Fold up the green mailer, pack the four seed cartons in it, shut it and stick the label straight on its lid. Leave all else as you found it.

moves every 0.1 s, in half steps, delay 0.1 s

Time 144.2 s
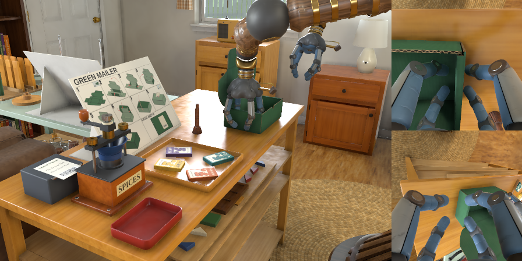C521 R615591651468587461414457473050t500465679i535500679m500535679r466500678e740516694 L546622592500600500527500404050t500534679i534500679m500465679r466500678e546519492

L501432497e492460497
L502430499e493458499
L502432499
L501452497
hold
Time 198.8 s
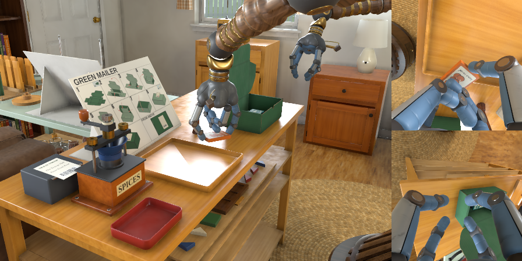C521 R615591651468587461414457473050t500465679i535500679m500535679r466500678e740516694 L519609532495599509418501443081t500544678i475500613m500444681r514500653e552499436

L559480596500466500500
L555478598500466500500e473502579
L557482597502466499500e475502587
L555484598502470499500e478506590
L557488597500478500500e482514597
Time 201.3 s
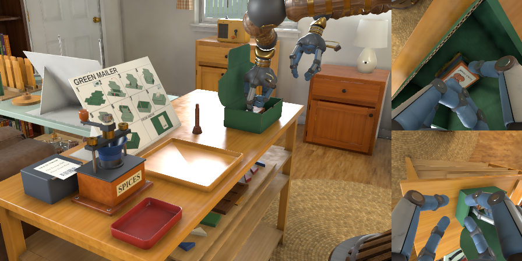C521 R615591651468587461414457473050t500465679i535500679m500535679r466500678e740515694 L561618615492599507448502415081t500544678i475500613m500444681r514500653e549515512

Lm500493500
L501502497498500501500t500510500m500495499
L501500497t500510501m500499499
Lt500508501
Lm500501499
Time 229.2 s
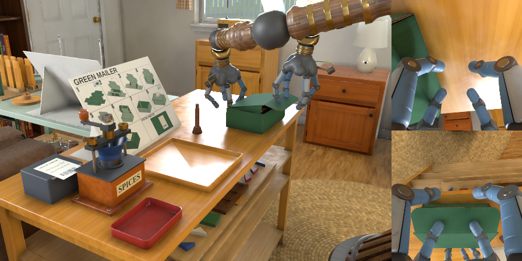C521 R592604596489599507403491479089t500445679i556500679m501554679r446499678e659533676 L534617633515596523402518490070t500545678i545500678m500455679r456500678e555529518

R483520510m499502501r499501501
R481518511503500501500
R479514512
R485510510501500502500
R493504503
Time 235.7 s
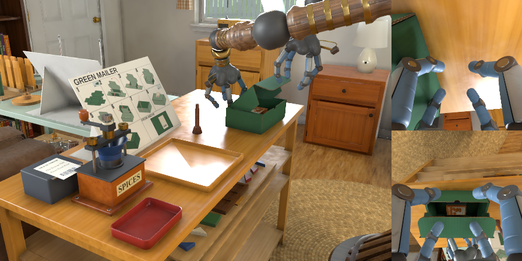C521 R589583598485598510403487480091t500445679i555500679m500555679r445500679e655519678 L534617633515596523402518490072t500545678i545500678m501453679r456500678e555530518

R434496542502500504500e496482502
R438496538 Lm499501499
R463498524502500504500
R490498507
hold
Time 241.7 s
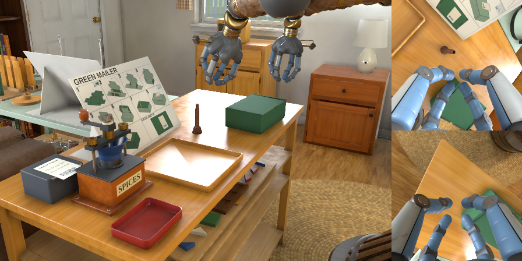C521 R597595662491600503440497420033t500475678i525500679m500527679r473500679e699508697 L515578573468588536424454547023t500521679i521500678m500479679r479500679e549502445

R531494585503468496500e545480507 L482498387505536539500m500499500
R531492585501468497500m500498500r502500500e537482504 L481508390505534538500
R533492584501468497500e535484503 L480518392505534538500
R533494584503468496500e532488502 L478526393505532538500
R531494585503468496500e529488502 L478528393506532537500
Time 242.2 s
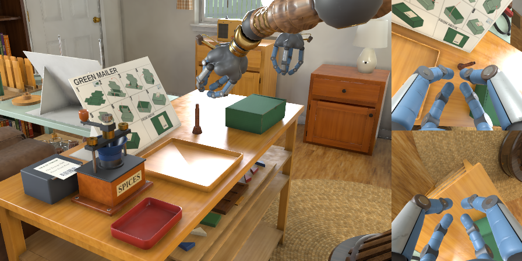C521 R606593685494600501467499405030t500475679i525500679m500525679r475500679e712504698 L509580544453571552465431563024t500522679i521500679m500478679r478500679e569505409

R531494585503468496500e525484501 L476528392506532535500
R533494584503468496500e522490500 L474528393506532537500e571474431
R532494587503468496500e520492500 L474528393505532538500e557466448
R532494587501468497500e517490499 L476528394505532538500e555488456
R533496584501468497500e515492499 L477530396506532535500
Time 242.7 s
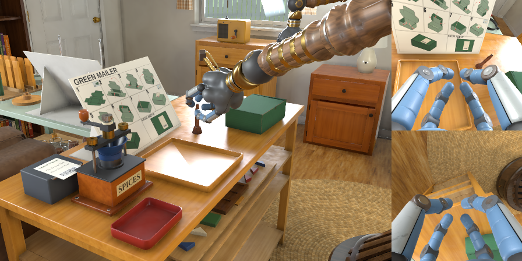C521 R614592708496600501497501400030t500475679i525500679m500525679r475500679e719501698 L502586516450551570510423564024t500522679i521500679m500478679r478500679e589502390

R533492584504468498500e511492499 L476530394506534537500e533522480
R531494578504470498500e504496500 L476528398506532535500e560570472
R519496549502480499500 L478516426505522529500e551576481
R508500516 L492516451
R502500499502500499500
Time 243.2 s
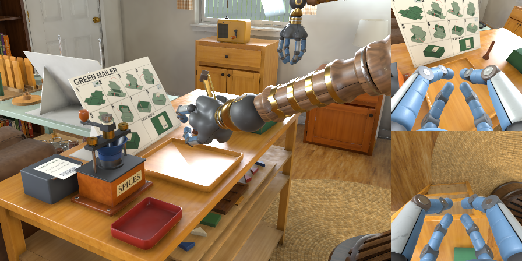C521 R620590724497600501519501402030t500475679i525500679m500525679r475500679e721499698 L498592496456538581541428556024t500522679i521500679m500478679r478500679e602514384

hold
L502500504500500500500
hold
B500502500
B500509500
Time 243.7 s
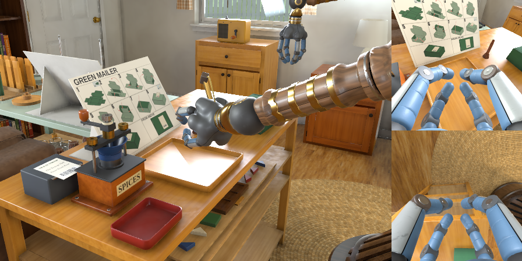C521 R620590724498600501518502402030t500475679i525500679m500525679r475500679e721499698 L498591496456538581541428556024t500522679i521500679m500478679r478500679e602514384

L500500500 B500519500
B500530500
B500540500
B500548500
B500554500
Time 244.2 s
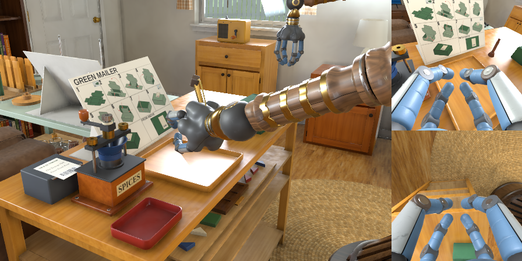C521 R611590709498600501518502402030t500475679i525500679m500525679r475500679e712499683 L489591482456538581541428556024t500522679i521500679m500478679r478500679e593514369

B500559500
B500562500
B500564500
B500564500
B500563500
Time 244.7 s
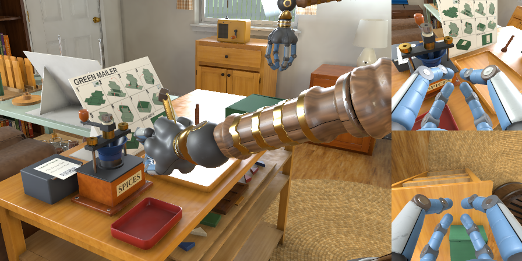C521 R595590680498600501518502402030t500475679i525500679m500525679r475500679e696499654 L472591453456538581541428556024t500522679i521500679m500478679r478500679e576514340

B500559500
B500554500
B500548501
B499542501
B499533500
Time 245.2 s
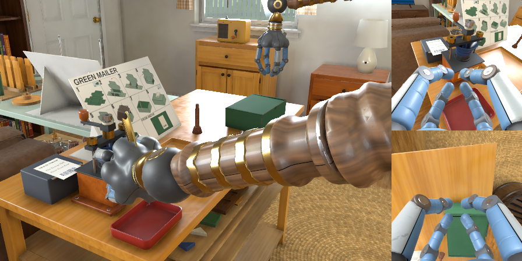C521 R580590655498600502518502402030t500475679i525500679m500525679r475500679e681499629 L458592427456538581540427556024t500522679i521500679m500478679r478500679e563514315

B500523500
B500513500
hold
hold
hold
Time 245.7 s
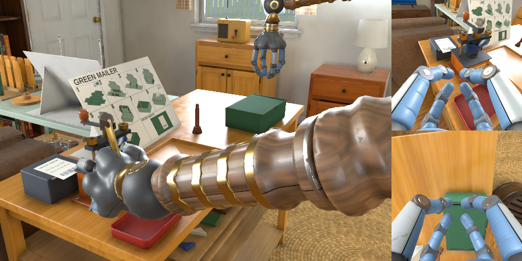C521 R577590649498600501518502402030t500475679i525500679m500525679r475500679e679499623 L455591422456538581541428556024t500522679i521500679m500478679r478500679e559514309

hold
hold
hold
hold
hold
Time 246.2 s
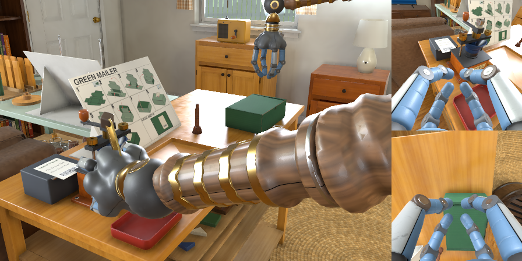C521 R577590649498600501518502402030t500475679i525500679m500525679r475500679e679499623 L455591422456538581541428556024t500522679i521500679m500478679r478500679e560514310

L474516519503502505500
L445534537506504508500
L432542548507506510500e453588555
L431540546507506510500e456588561
L435540546507504510500
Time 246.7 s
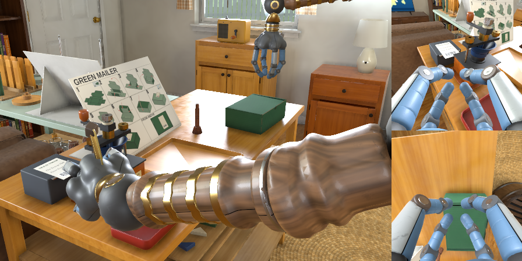C521 R577590649498600501518502402030t500475679i525500679m500525679r475500679e679499623 L442599431457531585548428550024t500522679i521500679m500478679r478500679e550531320

L437538545506504513500e461586572
L440538546505502511500e463576575
L446538545503502507500
L457532545503500505500
L467528542
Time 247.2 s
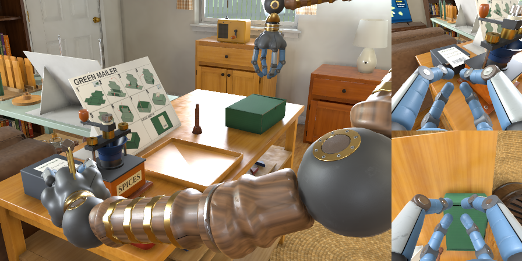C521 R577590649498600501518502402030t500475679i525500679m500525679r475500679e679499623 L426609444459524588555430545024t500522679i521500679m500478679r478500679e540548339

L472528540
L475526536
L484516523
L497506508500500500500
hold
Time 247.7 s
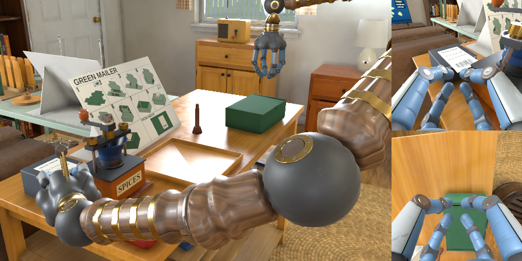C521 R577590649498600501518502402030t500475679i525500679m500525679r475500679e679499623 L421614451458524588555430545024t500522679i521500679m500478679r478500679e535553349

hold
L497500508501500502500
L492500519
L490500527502500504500e493518528
L490500525e498522528
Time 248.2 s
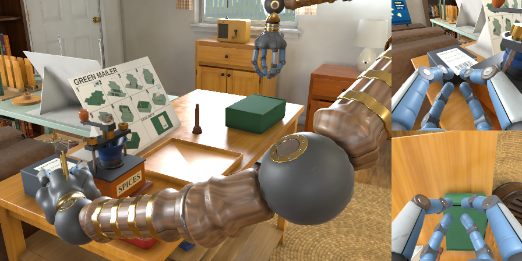C521 R578590649498600501518502402030t500475679i525500679m500525679r475500679e679499623 L419613455458522588556430544024t500522679i521500679m500478679r478500679e534554352

L493502523502498504500e495518527
L492500519e491510524
L494500512
hold
hold
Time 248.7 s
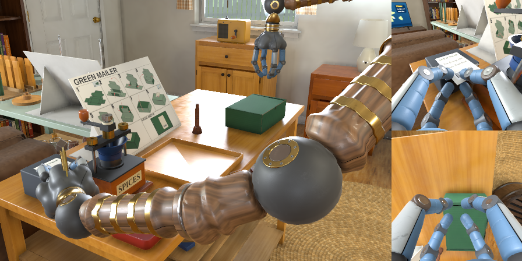C521 R578590649498600501518502402030t500475679i525500679m500525679r475500679e679499623 L417614459457521588557431544024t500522679i521500679m500478679r478500679e533557356

hold
L504500500t500495500i495500500m500505500r506500500
L504500503
L504500505t500495500i495500500m500505500r506500499
L504500505t500495500i494500500m500506500r507500499
Lt500495500i495500500m500505500r506500500
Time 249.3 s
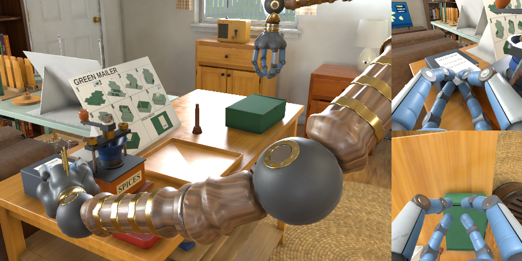C521 R578590649498600501518502402030t500475679i525500679m500525679r475500679e679499623 L418614460457521588557431544014t500517679i517500679m500483679r484500679e534557356

Lt500495500i494500500m500506500r505500500
Lt500495500i494500500m500506500r506500500
Lt500500499i496500499m500506499r501500499
Lt500497497i494500496m500505496r506500496
Lt500493495i489500492m500510492r512500492
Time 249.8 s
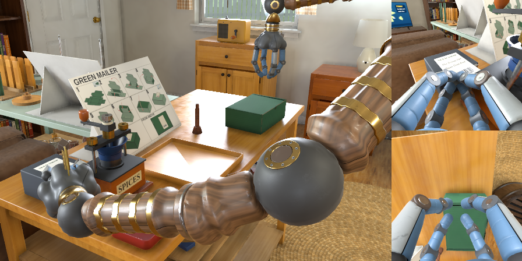C521 R578590649498600501518502402030t500475679i525500679m500525679r475500679e679499623 L418613460457521588557431545006t500513680i512501680m500488681r487500680e534557356

Lt500488494i484499490m500515490r517500490
hold
Lt500490495
L503502496i485500491
hold
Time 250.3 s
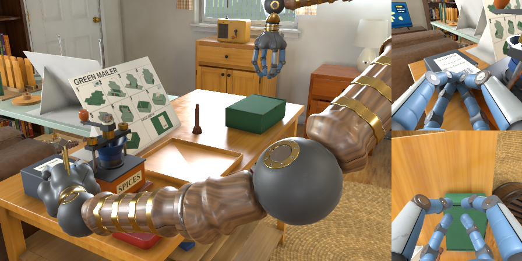C521 R578590649498600501518502402030t500475679i525500679m500525679r475500679e679499623 L418613460457521588557431544003t500511678i511500679m500489679r489500679e534557356

hold
hold
L502492495
L500484491
L496480486
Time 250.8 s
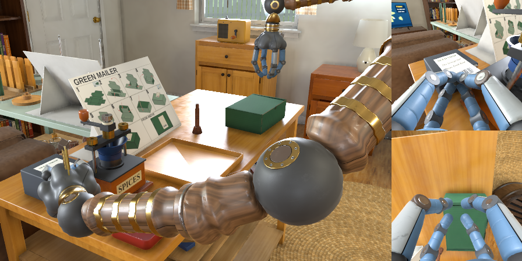C521 R578590649498600501518502402030t500475679i525500679m500525679r475500679e679499623 L418613460457521588557431544003t500511678i511500679m500489679r489500679e534556355

L490476485
L485470483
L483464477
L485458463499502498500
L488452451
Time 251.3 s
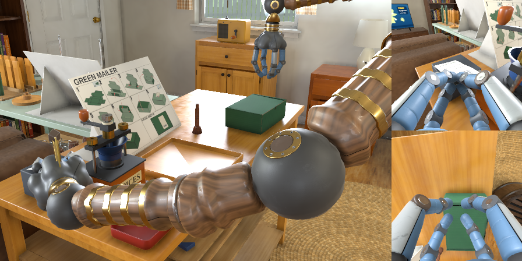C521 R578590649498600501518502402030t500475679i525500679m500525679r475500679e679499623 L414605455457521588557431544003t500511678i511500679m500489679r489500679e532550351

L492448442498502496500e491448467
L494450445498502496500e492446469
L496466464
hold
hold
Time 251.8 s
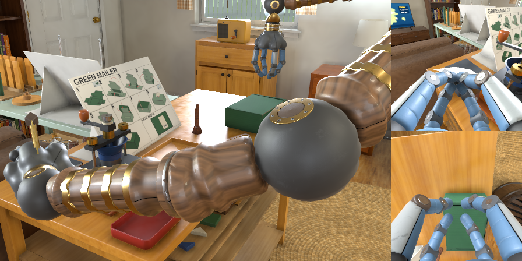C521 R578590649498600501518502402030t500475679i525500679m500525679r475500679e679499623 L412593443459524588556430545003t500511678i511500679m500489679r489500679e531540344

hold
hold
hold
L544494477499500498500
L587490454
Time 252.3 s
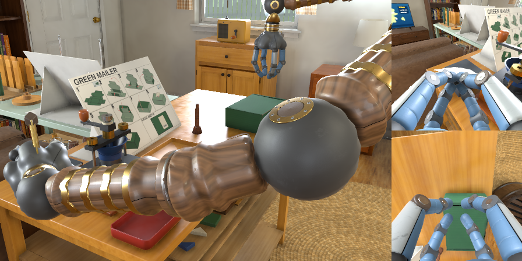C521 R578590649498600501518502402030t500475679i525500679m500525679r475500679e679499623 L413594443459524588556430545003t500511678i511500679m500489679r489500679e534540340

L605486441499502498500
L604486444e573476421
L603488447499502498500
L602490449498502496500
L605488450
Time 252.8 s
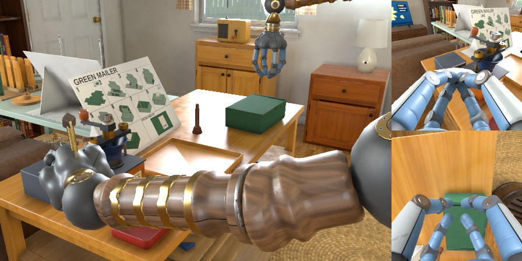C521 R578590649498600501518502402030t500475679i525500679m500525679r475500679e679499623 L440590429459526588554430546003t500511678i511500679m500489679r489500679e556535318

L606488452499504498500
L610490470499504498500e575474453
L610490494500504496500e565468460
L605492530e547478473
L594496559499504498500i485501491m499514491
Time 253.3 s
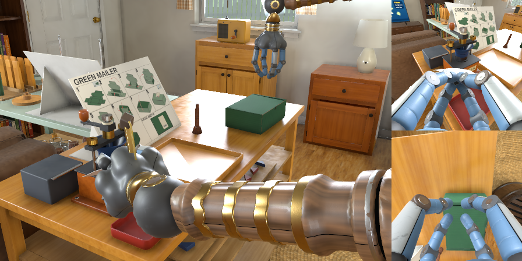C521 R578590649498600501518502402030t500475679i525500679m500525679r475500679e679499623 L468587422461528588553429546003t500511678i511500679m500489679r489500679e577528305

L579498582
L566498593
L560500598499502498500
L556500600
L555500598
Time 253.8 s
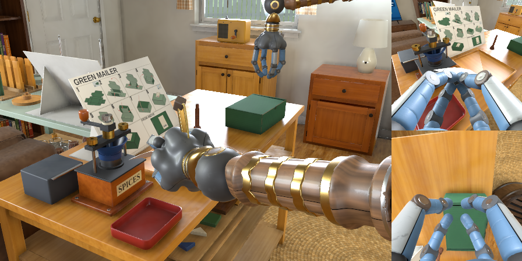C521 R578590649498600501518502402030t500475679i525500679m500525679r475500679e679499623 L487586446462529588553429546002t500511678i511500679m500489678r489500679e572530307

L557502597
L557500597
L555500598499500498500e435520544
L555500598
L558502599499502498500m498514492r514501492
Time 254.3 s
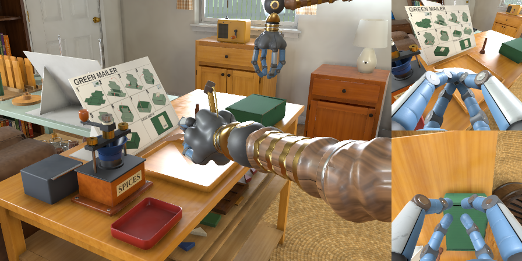C521 R578590649498600501518502402030t500475679i525500679m500525679r475500679e679499623 L502586473463529588553428546002t500511678i511500679m500489678r489500679e557536318

L558500599
L555500598e434540575
L555500598e439546582
L555502598e441548590
L555502598499500498500e445550599
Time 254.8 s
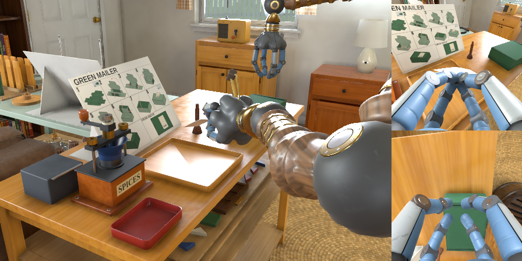C521 R578590649498600501518502402030t500475679i525500679m500525679r475500679e679499623 L517586501464530588553428546003t500511678i511500679m500489678r489500679e539547339

L555502598e456554603
L557504597e465556607
L554506596e471554611
L554508596500500500500e480554613
L554506596e490552615
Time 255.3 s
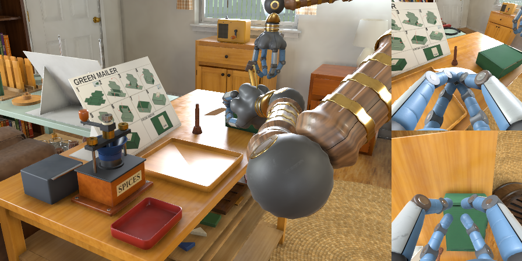C521 R578590649498600501518502402030t500475679i525500679m500525679r475500679e679499623 L531587528464531588552428546003t500511678i511500679m500489678r489500679e530561368

L554508596e497550616
L554508596500500500500e505546617
L552508597e513542616
L552508597e518538613
L552508597502502499500e523532613
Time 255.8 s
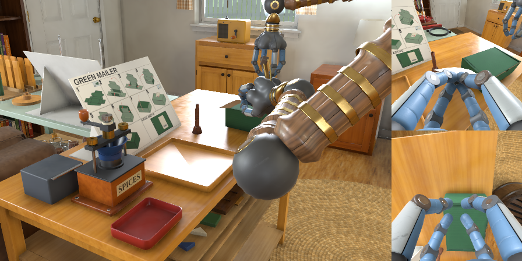C521 R578590650498600501518502402030t500475679i525500679m500525679r475500679e679499623 L546590556464531588552428547003t500511678i511500679m500489678r489500679e532573400

L552508597e526526612
L552508595500500500500e530518610
L552508595500500500500e532512611
L552508597e533506608
L551512593
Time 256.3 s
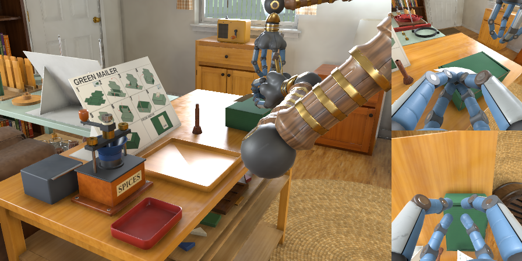C521 R578590649498600501518502402030t500475679i525500679m500525679r475500679e679499623 L560592583465532588551428547003t500511678i511500679m500489678r489500679e540578430

L541518573
L528526551
L520532537
L515534528
L507520514t500490494i485502491m499513492r514502492
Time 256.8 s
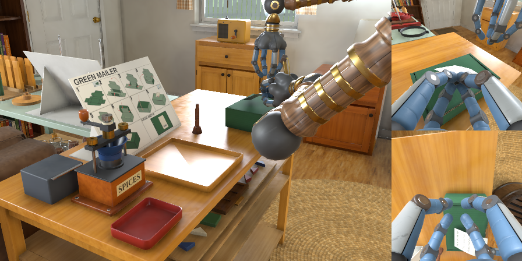C521 R578590649498600501518502402030t500475679i525500679m500525679r475500679e679499623 L570599600465532588551428547003t500511678i511500679m500489678r489500679e548579445

L499506503
hold
hold
L499500498
hold
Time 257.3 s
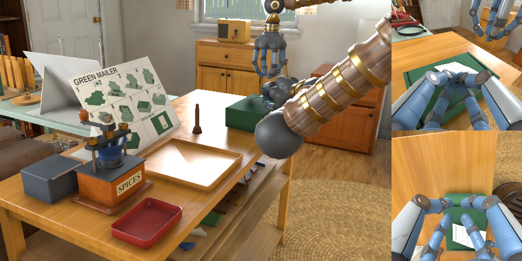C521 R578590649498600501518502402030t500475679i525500679m500525679r475500679e679499623 L570601601465532588551428546002t500511678i511500679m500489678r489500679e548579446

L499500498
L497500499
hold
hold
hold
R480510467t500505500i495500500m500495500r505500500 L499506498498500490500
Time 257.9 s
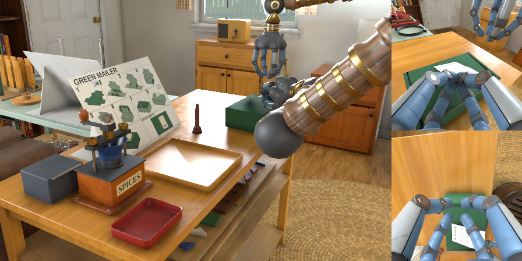C521 R578590649498600501518502402030t500475679i525500679m500525679r475500679e679499623 L570601602465532588551428546002t500511678i511500679m500489678r489500679e548579446

R458522438500498500500 L498512496496500482500
R449528425t500505500i495500500r505500500e452516501 L496514497497500479500
R454526427t500501499i498500499m500498499r502500499e453510500 L496514497496500478500
R459522427t500504498i494500497m500494497r506500497 L496514497494498478500
R461522428t500502500i498500500m500498500r502500500 L497512499495498480500
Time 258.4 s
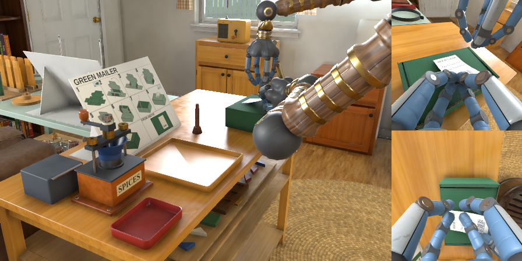C521 R566597632498600501519502402019t500481678i519500678m500519678r481500678e669502623 L569604602471541586537421550002t500511678i511500679m500489678r489500679e547579445

R466526432t500502499i497500499m500497499r503500499 L499510498497500488500
R469530439t500504498i493500497m500494497r507500497
R478534457t500500501i500500501m500500501r500500501e469522495
R486538471t500501500i498500499m500499499r502500499e478522495
R496530486t500504498i495500497m500495497r505500497e488516497 Lm498512493
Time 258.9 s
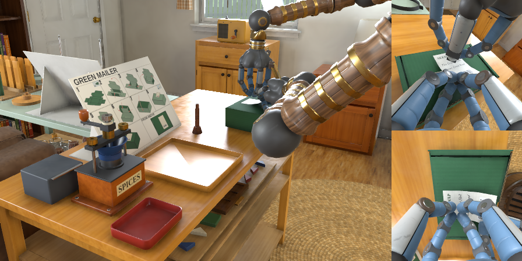C521 R558605618498600501519502402012t500484678i515500677m500516677r485500677e661508622 L569606602473544586532421551002t500511678i511501679m500489678r489500679e547577445

R501522493t500498501i503500502m500502502r497500502
R501516497
R501514497t500496502i505500503r495500503
R501510497i504500502
Rm500504502
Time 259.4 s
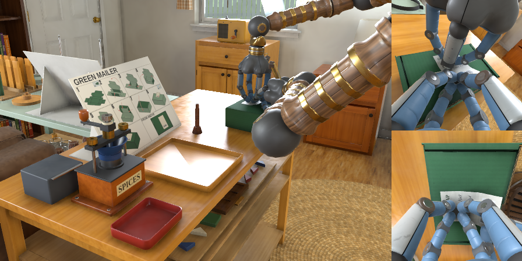C521 R558609618498600501519502402013t500482679i515500677m500515677r483500679e660510622 L569606602473545585533421552002t500511679i511501679m500489678r489501679e546578446

Ri505499502
Rm500505502
Ri506499503m500506503 Lt500492495i489502493m499509495r511501494
R502510499i506499503 Lt500497498i496501498m500503498r504500498
Ri507499504m500507504 L501500497t500501500i501500500m500499500r499500500
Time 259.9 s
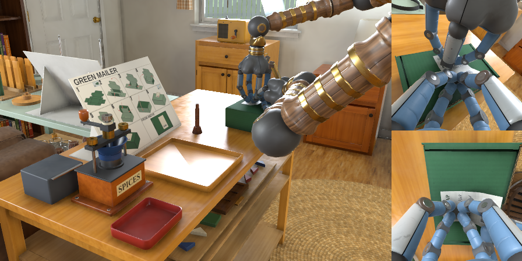C521 R558609618498600501519501402013t500483678i515501677m500515677r483500679e660510622 L569606602473545585533421552003t500512679i511501679m500489678r489500679e546577446

Lt500501500i501500500
Rt500499501i508498504m500508504 Lt500502500i502500500m500498500r498500500
R503512496i508498504m499508504 Lt500502500m500497500r497501500
Ri508498504m499508504 L501500497t500502499i503499499m500495499r496501499
Ri508499504m499508504 Lt500502500
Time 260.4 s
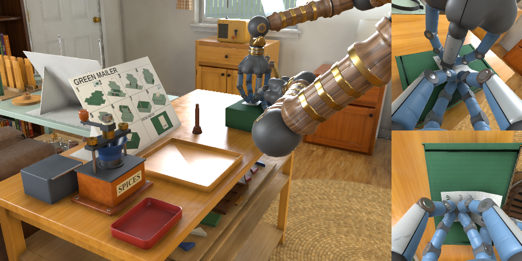C521 R558609618498600501519502402014t500483678i517499678m500517678r483500679e660510622 L569605602473545585533421552006t500515679i515501679m501489677r485499680e546577446

Lt500501500m499493501
Li501500500m499492503r499502499
Ri507501504 Lm499491503r500502499
Rt500498501 Lm499490504
Ri508501504 Lr501502500
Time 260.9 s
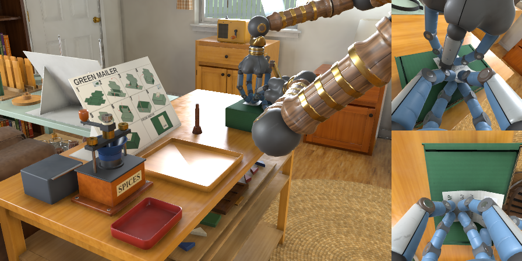C521 R558609618498600501519502402015t500483679i517499679m499518679r483500679e660510622 L569605602473545585533421552008t500516679i516500678m501488676r483500678e546577446

Lm498489505
Ri508501504 Lm498489505
Rm501507503 Lm498489505r501502500
Ri508501504 Lm498489504r501500500
Lr501499501
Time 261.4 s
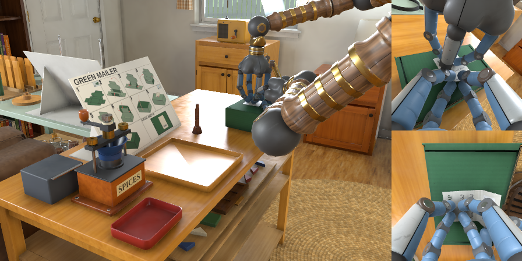C521 R558609618498600501519502402016t500483679i517499679m500518679r483500679e660510622 L569605602473545585533421552011t500516679i516500678m501485678r484502678e546577446

R503512496i508502504 L500506496
Rt500498501 L503504492r500499500
L507504488i500501501m497490504
R503512496m501506503 L509504487
L510502484e512514488
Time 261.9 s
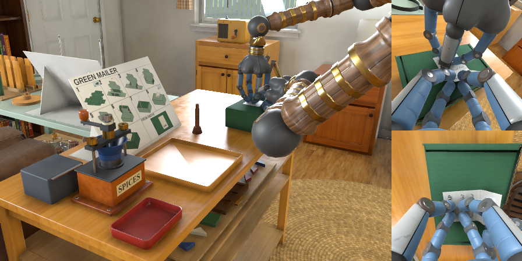C521 R558609618498600501519502402016t500483679i518500679m500518679r483500679e660510622 L570604600473545585533421552014t500516679i517501679m501482679r484501679e546578445

Rt500497501 L516500482e511514486
L519498480i500500499m496494502
Rt500498501 L522496476
Rm501505503 L520496477m497498501
Ri508502503 Lm500503499r499500500
